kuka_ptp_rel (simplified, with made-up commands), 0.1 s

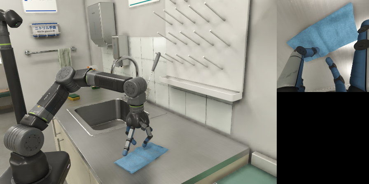R joints -57 51 -88 96 -129 -85 -5, 500 -3 50, 0 0 -100, -85 53 0, 30, tips 0 -23 146, 113 0 131, 0 23 146, -112 0 131. Camera 486 -838 518, 3 96 -28, 100 -5 -6

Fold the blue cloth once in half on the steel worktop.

PTP_REL {A1 -0.64, A2 0.53, A3 -0.77, A4 1.02, A5 0.54, A6 -0.01, A7 3.33}
